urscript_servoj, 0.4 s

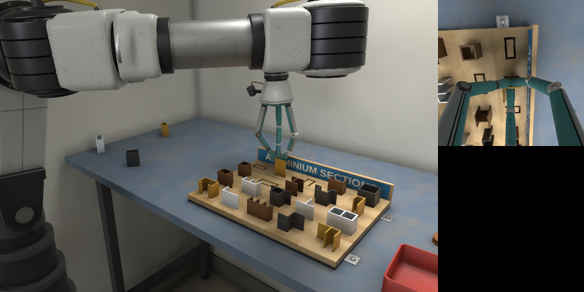R joints 98 49 -97 91 -91 88 -108, 569 -231 862, 1 -6 -100, 87 -50 4, 0, tips 0 -6 199, 5 2 199, -8 4 200. Torso joints 286. Base. Camera -139 -729 1217, 66 67 -35, 71 -71 -2
servoj([1.7165, 0.8544, -1.6912, 1.5935, -1.5931, 1.5284, -1.8773])
rq_move(255)
set_thumb([0.000, -0.006, 0.199])
set_index([0.005, 0.002, 0.199])
set_middle([-0.008, 0.004, 0.200])
set_torso([0.286])
set_base([0.000, 0.000, 0.0000])

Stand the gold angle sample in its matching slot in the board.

servoj([1.7019, 0.8540, -1.6949, 1.5924, -1.6031, 1.5129, -1.8767])
set_thumb([0.000, 0.002, 0.197])
set_index([-0.004, -0.002, 0.195])
set_middle([0.004, -0.006, 0.194])
set_base([0.000, 0.000, 0.0001])
